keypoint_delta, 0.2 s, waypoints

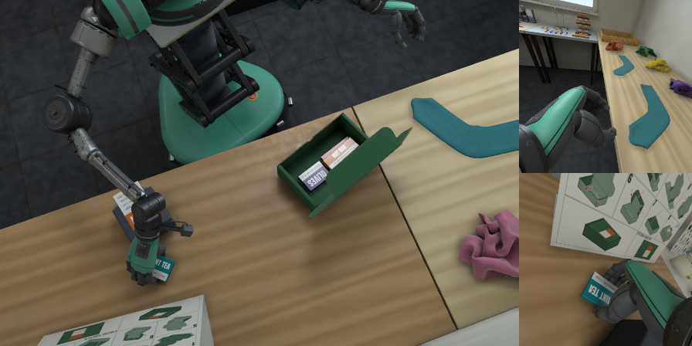R -345 1365 248, 1 100 0, -34 0 -94, 54, tips 16 13 124, 21 82 126, 4 81 125, -13 81 122, -28 81 109. L 344 1229 826, 35 71 -62, -86 -1 -50, 36, tips 15 -21 124, 21 -72 125, 4 -72 125, -12 -73 121, -27 -75 109. Base. Camera 2180, -5 94 35, 100 5 0

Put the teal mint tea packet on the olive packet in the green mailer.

R500483499494501486505501516t500512499i500495500m500493500r500498500l500497500 L500500500496500497504500502t500500500i500500500r500499500l500500500 B500500500
